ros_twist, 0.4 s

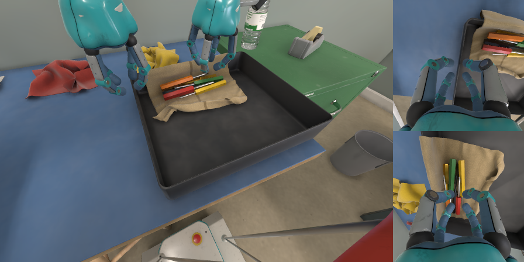R 430 -201 85, 20 0 -98, -69 71 -14, 25, tips 0 -19 123, 19 0 123, 0 19 123, -20 0 124. L 414 -23 97, 10 -1 -99, 77 -63 9, 26, tips 0 20 123, 20 0 123, 0 -20 123, -20 0 124. Base. Head -26 52. Camera 145 -33 253, 56 -27 -78, -44 -90 0

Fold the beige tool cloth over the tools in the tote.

right_twist: {linear: {x: -0.052, y: -0.069, z: 0.006}, angular: {x: -0.01, y: 0.27, z: 0.25}}
right_gripper: {position: 0.026}
right_thumb: {thumb_x: 0.000, thumb_y: 0.000, thumb_z: 0.000}
right_index: {index_x: 0.000, index_y: 0.000, index_z: 0.000}
right_middle: {middle_x: 0.000, middle_y: 0.000, middle_z: 0.000}
right_ring: {ring_x: 0.000, ring_y: 0.000, ring_z: 0.000}
left_twist: {linear: {x: 0.000, y: 0.000, z: 0.000}, angular: {x: 0.00, y: 0.00, z: 0.00}}
left_gripper: {position: 0.026}
left_thumb: {thumb_x: 0.000, thumb_y: 0.000, thumb_z: 0.000}
left_index: {index_x: 0.000, index_y: 0.000, index_z: 0.000}
left_middle: {middle_x: 0.000, middle_y: 0.000, middle_z: 0.000}
left_ring: {ring_x: 0.000, ring_y: 0.000, ring_z: 0.000}
cmd_vel: {linear: {x: 0.000, y: 0.000}, angular: {z: 0.000}}
head: {pan: 0.00, tilt: 0.00}
